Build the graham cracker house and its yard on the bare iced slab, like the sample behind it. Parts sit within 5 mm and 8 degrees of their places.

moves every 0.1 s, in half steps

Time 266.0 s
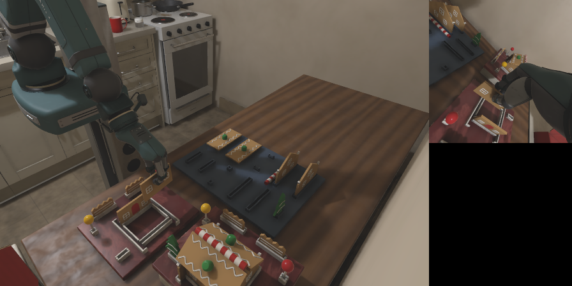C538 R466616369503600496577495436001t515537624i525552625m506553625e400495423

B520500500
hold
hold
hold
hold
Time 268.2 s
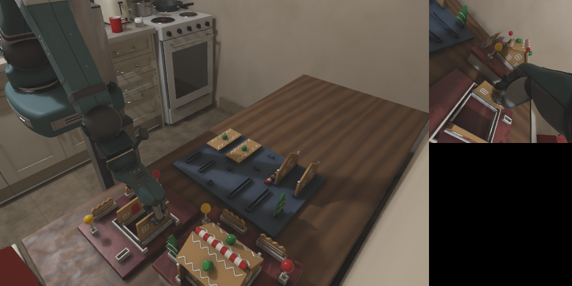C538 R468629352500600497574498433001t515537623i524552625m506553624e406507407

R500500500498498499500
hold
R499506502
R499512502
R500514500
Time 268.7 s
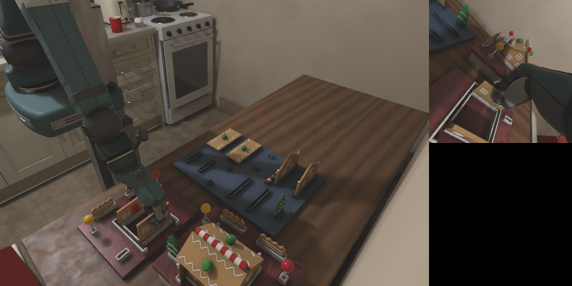C538 R468630352500600496574498433001t515537623i524552625m506553624e406507407

R500512500
hold
hold
hold
R498502499500502500500
R498506499503504499500
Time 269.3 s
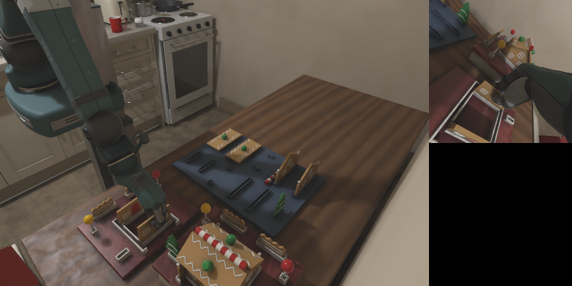C538 R468632352500600496574498433001t515537623i524552625m506553624e407508406

R498506499503504499500
R498504499503504499500
R498504499501504498500
R498506499501504498500t502508498i498495498m500496498
R500504500t501503499i499498499m500499499
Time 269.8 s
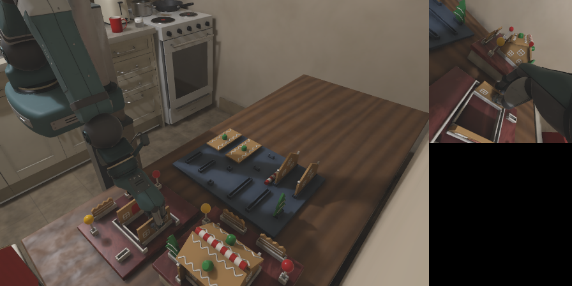C538 R467634352501600498571498430001t515537624i524552625m506554624e407509405

Rt500499500i500501500m500501500
R500500500500500500500t500497500i501504500m500503500
Rt500495500i500505500m500505500
Rt500492500i500512500m500509500
Rt500495501i500509500
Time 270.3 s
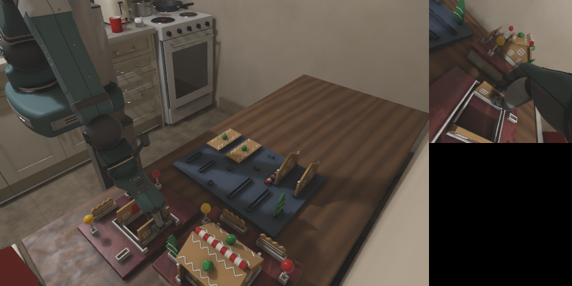C538 R467634351502600499571498430012t515531624i524558625m507559624e407509405

Rt500498501i500506500m500505501
hold
hold
hold
hold
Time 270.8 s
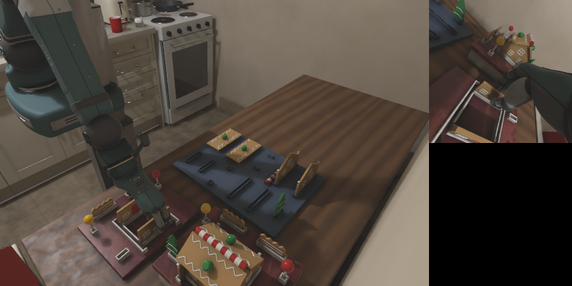C538 R467634351502600499571498430020t515529625i524564625m507564625e407509405

R500496500
R499476502
R496454505t500498500i500502500m500502500
R481440525498498499500
R467440546497498497500
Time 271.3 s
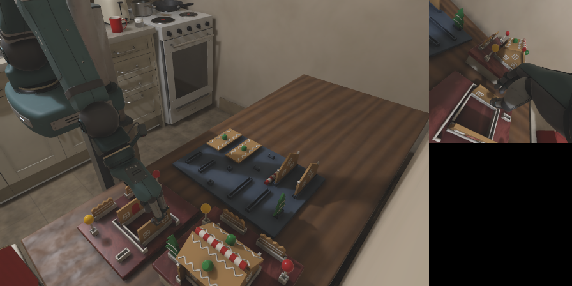C538 R466625354502600498572497430022t515528625i524565625m507566625e403503410

R466456547497498497500
R472474537
R486488521
hold
R499500502500500500500
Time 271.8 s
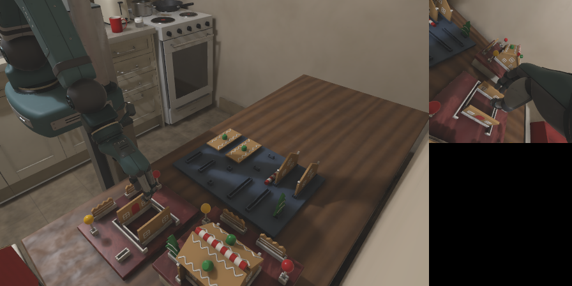C538 R460618362504600497572495431023t515528625i524566625m507566625e397496417

hold
hold
B499500500
B493500500
B481500500
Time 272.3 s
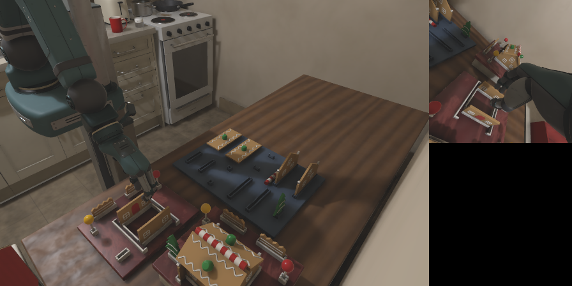C538 R460619362504600497572495431023t515528625i524566625m507566625e397496417

B468500500
B456500500
B447500500
B442500500
B439500500
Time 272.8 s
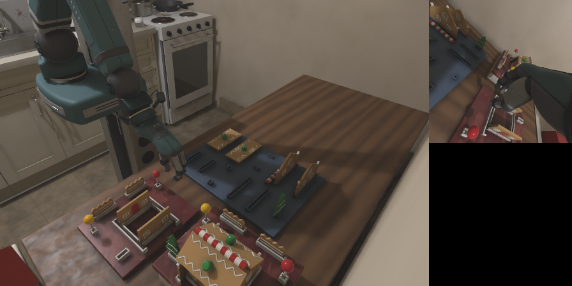C538 R475619378504600497572495431023t515528625i524566625m507566625e414496435

B440500500
B443500499
B450500499
B459500500
B471500500
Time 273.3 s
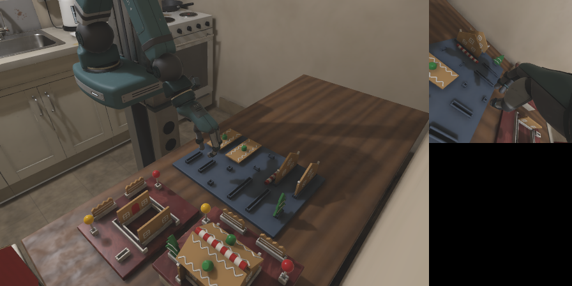C538 R497619402504600496572495431023t515528625i524566625m507566625e434496457

B483500500
hold
hold
hold
hold
